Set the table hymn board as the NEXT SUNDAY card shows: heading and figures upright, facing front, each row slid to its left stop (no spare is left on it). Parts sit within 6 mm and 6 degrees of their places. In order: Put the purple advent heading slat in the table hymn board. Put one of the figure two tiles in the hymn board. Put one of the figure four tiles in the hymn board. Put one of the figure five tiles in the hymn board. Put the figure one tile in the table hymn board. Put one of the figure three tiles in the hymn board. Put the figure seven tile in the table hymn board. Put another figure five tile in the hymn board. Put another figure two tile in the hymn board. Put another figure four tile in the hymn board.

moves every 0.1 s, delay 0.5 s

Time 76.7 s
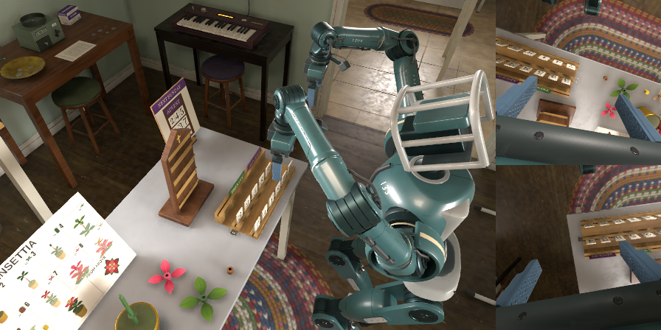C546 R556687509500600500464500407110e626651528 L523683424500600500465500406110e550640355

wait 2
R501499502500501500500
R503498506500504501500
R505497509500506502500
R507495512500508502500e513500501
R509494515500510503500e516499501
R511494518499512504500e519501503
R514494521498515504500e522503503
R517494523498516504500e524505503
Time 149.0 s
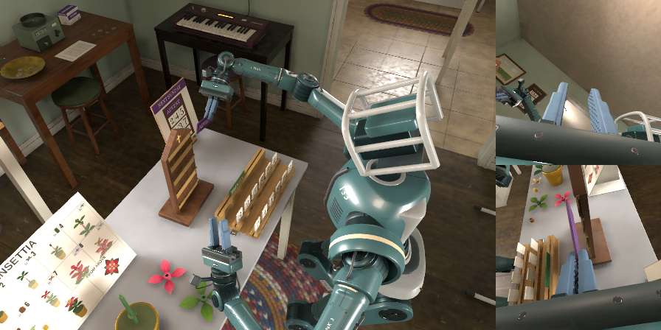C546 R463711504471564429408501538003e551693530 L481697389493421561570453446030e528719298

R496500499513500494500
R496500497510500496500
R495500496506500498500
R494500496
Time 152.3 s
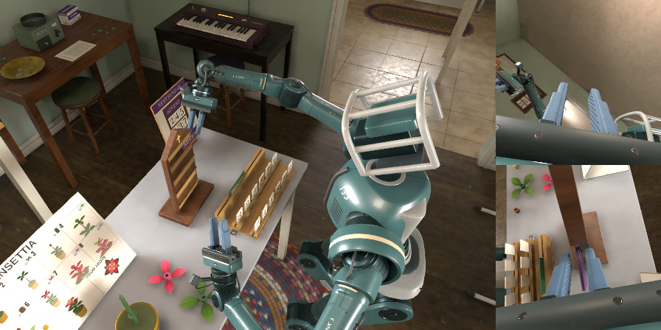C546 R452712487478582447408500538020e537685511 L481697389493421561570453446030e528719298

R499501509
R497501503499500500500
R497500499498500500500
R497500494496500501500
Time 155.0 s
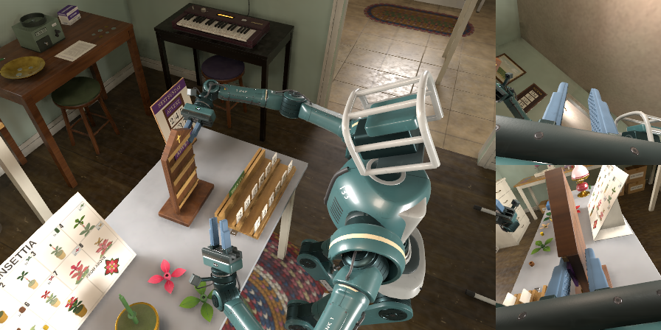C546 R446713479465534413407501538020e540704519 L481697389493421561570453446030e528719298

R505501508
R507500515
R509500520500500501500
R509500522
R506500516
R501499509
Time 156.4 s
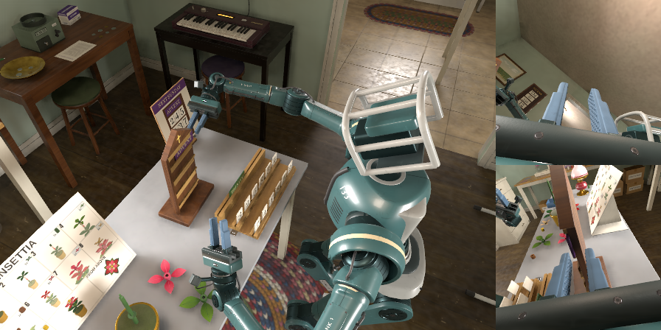C546 R450713490464534413407500538020e543704523 L481697389493421561570453446030e528719298

R493501483
R493501484
R494500488
R496500492
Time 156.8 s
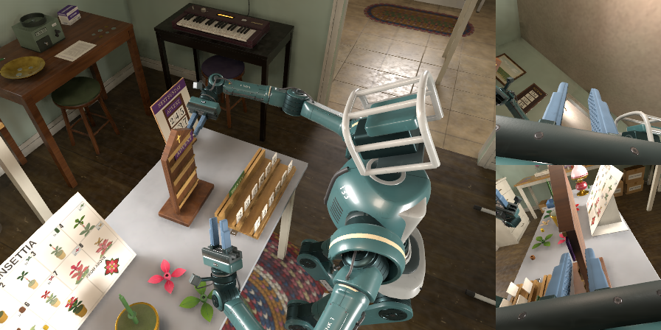C546 R449713487464534413408500538020e542704522 L481697389493421561570453446030e528719298

R498500496
hold
hold
R503499505504500498500
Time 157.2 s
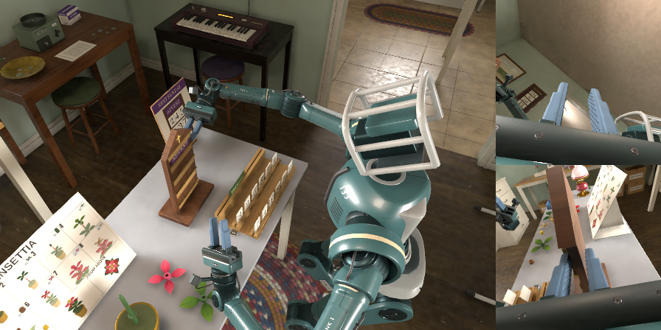C546 R446714481464534413407500538020e540705520 L481697389493421561570453446030e528719298

R505499511507500497500
R508498518511500495500
R510499523515500494500
R514500523516500493500
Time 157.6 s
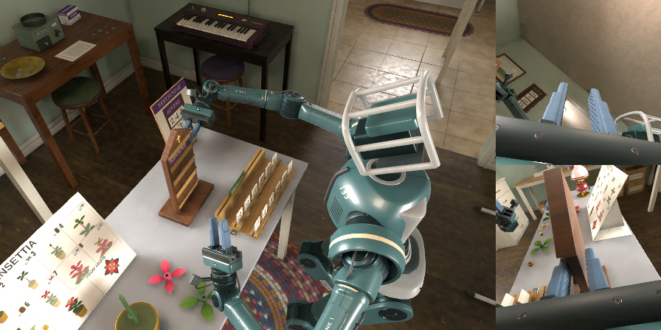C546 R445714479464534413408500538020e539704519 L481697389493421561570453446030e528719298

R518506518516500493500
R524515507515500494500
R530523496513500495500
R534526488510500496500e529499527
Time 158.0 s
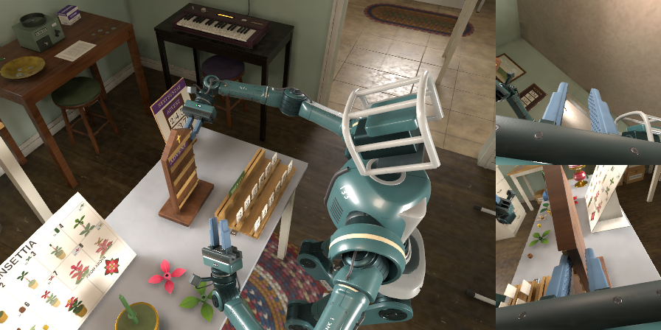C546 R448713485467548419408500538020e540698519 L481697389493421561570453446030e528719298

R537527481507500497500
R538526476504501498500
R537524473503501498500
R537524472503500498500
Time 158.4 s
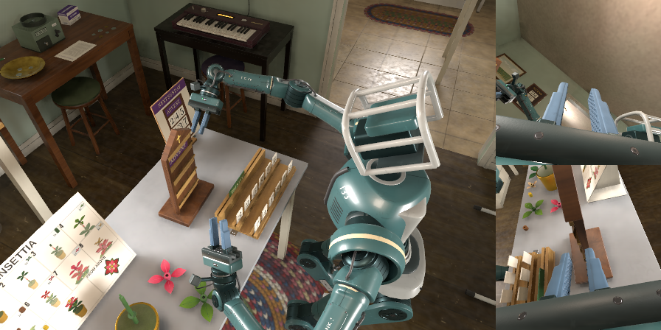C546 R457718490472568433408500539020e548695528 L481697389493421561570453446030e528719298

R536525472502500498500
R535526473502500498500
R535528474503501498500
R534530475504501498500
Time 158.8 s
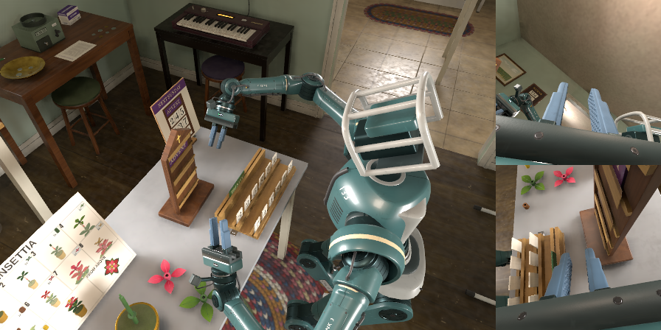C546 R473730482473576440408500540020e561696538 L481697389493421561570453446030e528719298

R531532476504501498500e502501501
R523531482502501498500e501502501
R513526491501500499500
R505518497
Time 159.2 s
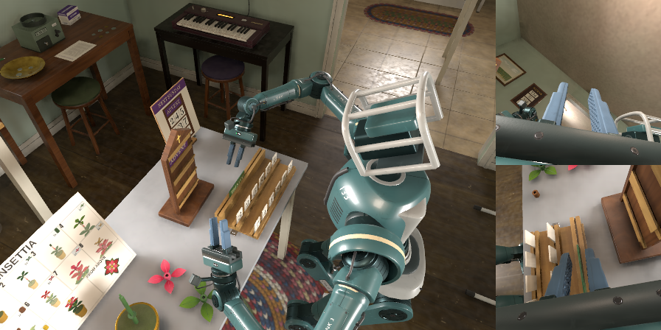C546 R490741470475579444409500541020e568698542 L481697389493421561570453446030e528719298

R501507499
hold
hold
R500500500
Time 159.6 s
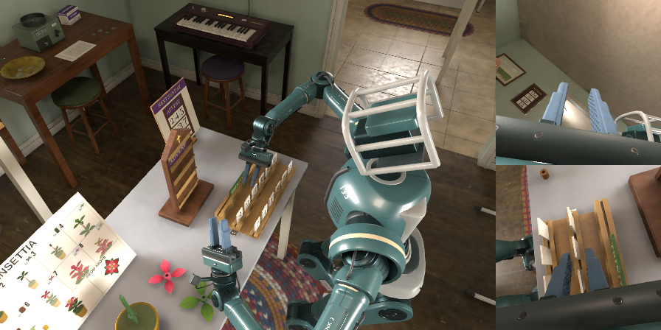C546 R502754461476582448409501542020e569700542 L481698389493421561570453446030e528719298

hold
R499503499
R498509497500501500500
R498514496500502500500
R499517498
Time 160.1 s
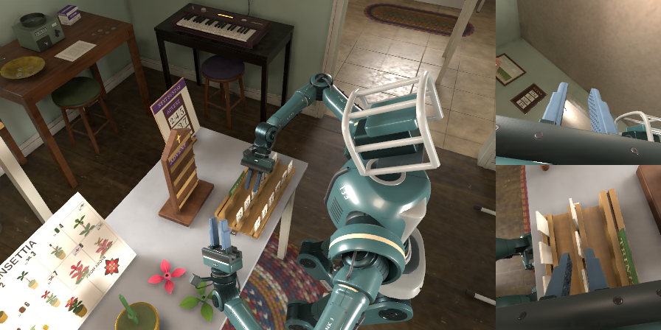C546 R502758460476582448409500542020e568701542 L481697389493421561570453446030e528719298

R500515500
R500510501
R500505500
hold
hold
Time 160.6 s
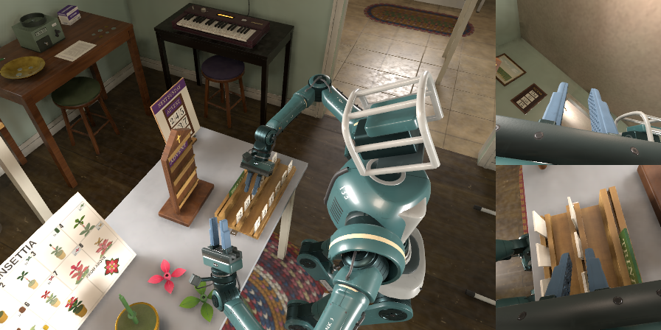C546 R502762459475582448410500543020e567703541 L481697389493421561570453446030e528719298

R500499500500500500480
hold
hold
hold
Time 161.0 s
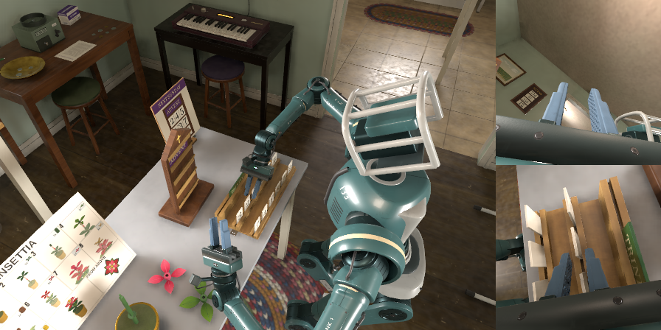C546 R502766459475582448410500544020e567704541 L481697389493421561570453446030e528719298

hold
hold
R500498500
R500489500
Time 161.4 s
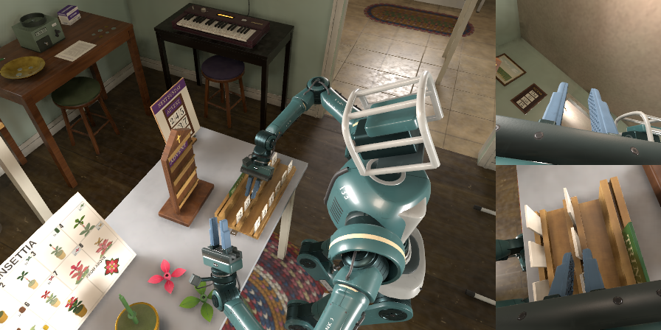C546 R502766459475582448410500544005e567704541 L481697389493421561570453446030e528719298

R500477500
R500463500
R497455503e503480500
R487457511500499499500
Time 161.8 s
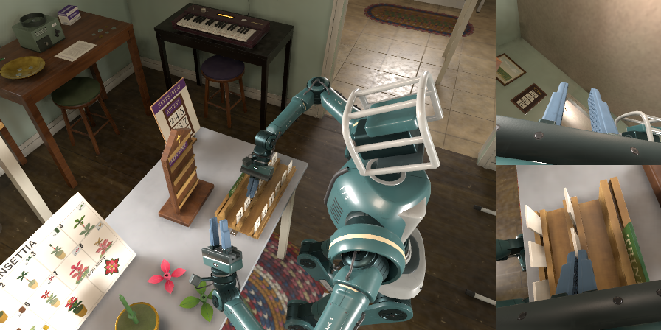C546 R502766459475582448410500544002e567704541 L481697389493421561570453446030e528719298

R476463518500498500500
R469471524500498500500
R465477528501498500500
R463480529501498500500
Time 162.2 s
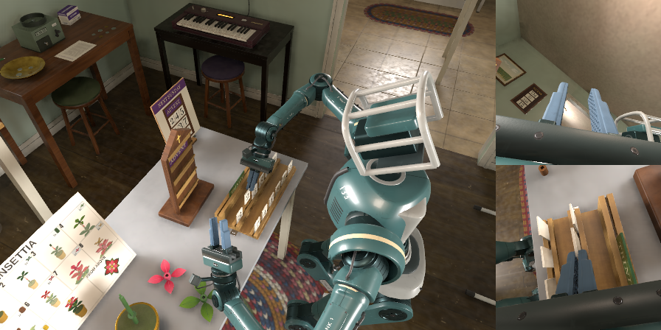C546 R501751460475582448410500544002e568698541 L481697389493421561570453446030e528719298

R462483529
R462484530500499500500
R463484531500498500500
R463485531e476493480
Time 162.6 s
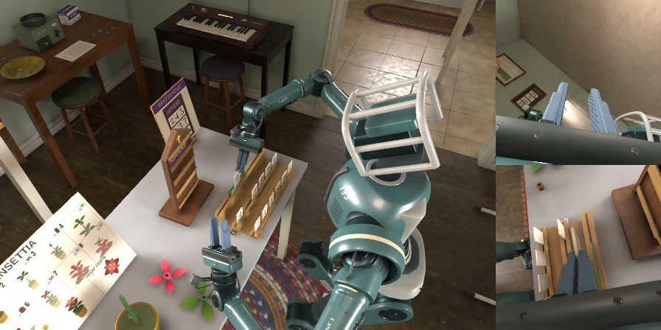C546 R488737470477583448409500541002e564695539 L481697389493421561570453446030e528719298

R466486530500500501500
R474488525
R482492518
R490496509500501500500
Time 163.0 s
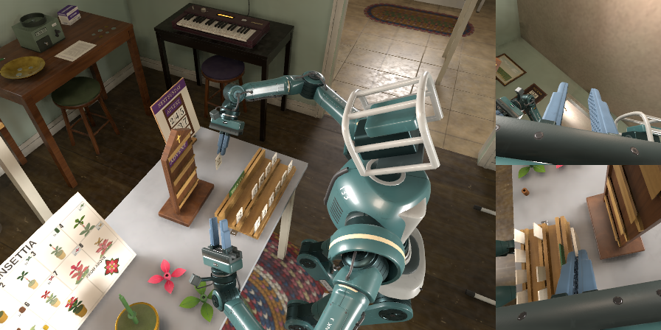C546 R471729483479583447408501538002e555694533 L481697389493421561570453446030e528719298

hold
R500500500
hold
R499500500
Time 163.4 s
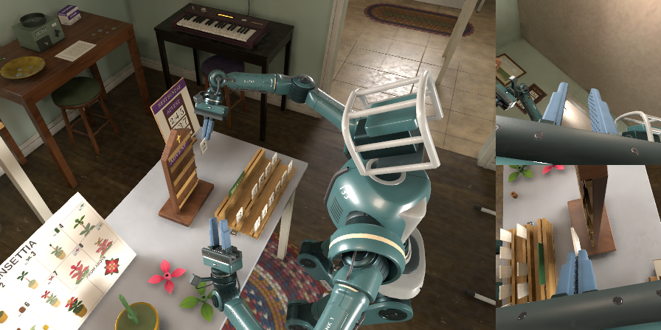C546 R460724493479582447407501538002e547692526 L481697389493421561570453446030e528719298

R495499500
R492499499
R492500497
R493501496
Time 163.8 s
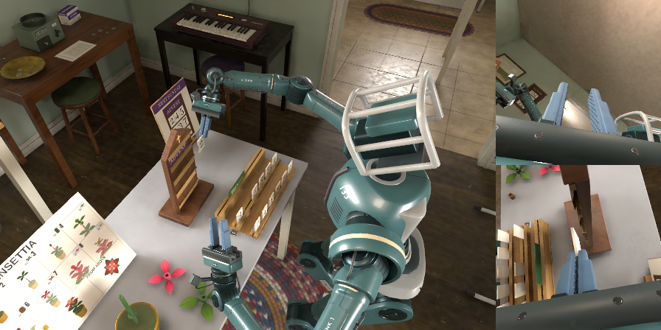C546 R458723495479582447408501538002e545691523 L481697389493421561570453446030e528719298

R495500495
R496500493
R495500492
R495500491
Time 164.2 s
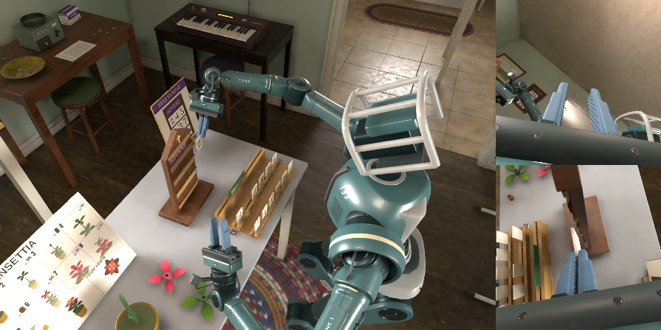C546 R456723494479582447408501538002e543691521 L481697389493421561570453446030e528719298

R496501490
R496501491
R497500493
R498500495
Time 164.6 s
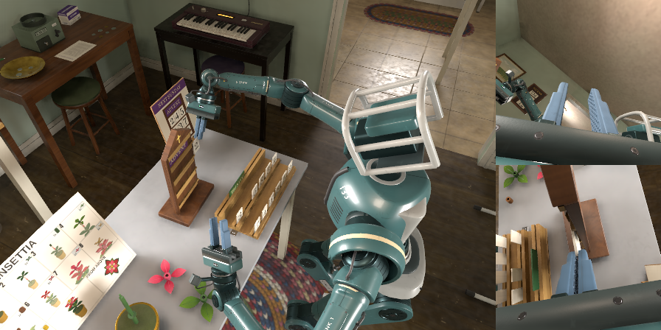C546 R454723492479582447408501538002e540691518 L481697389493421561570453446030e528719298

hold
R500500500500500500517
hold
R501500500
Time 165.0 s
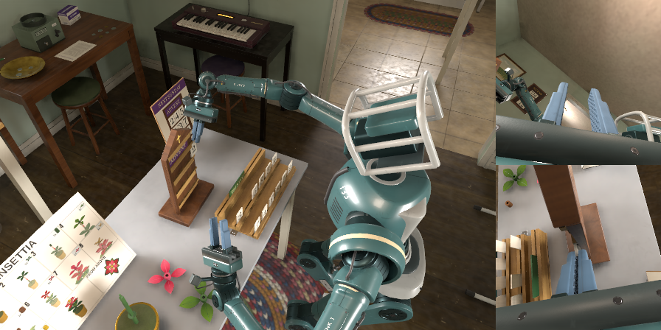C546 R452724488479582447408501539002e538691515 L481697389493421561570453446030e528719298

hold
R500501502
R501504507
R502508511
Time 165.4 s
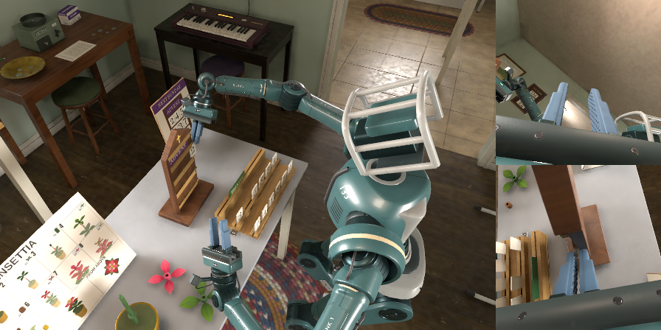C546 R452724487479582447408501539010e538691515 L481697389493421561570453446030e528719298

R501510512
R499510510
R497508506
R497506501
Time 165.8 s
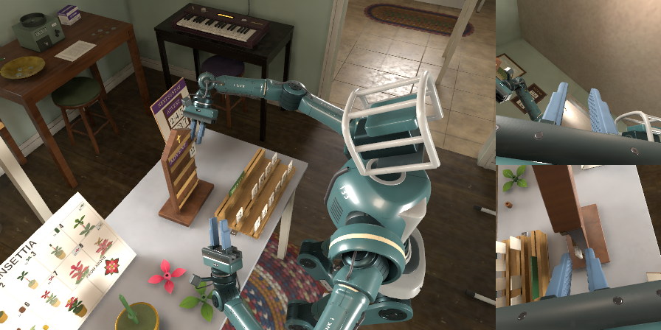C546 R452724488479582447408501539019e538691515 L481697389493421561570453446030e528719298

R497504496499500501500
R496502493497500502500
R496501491495500502500
R496501490493500503500
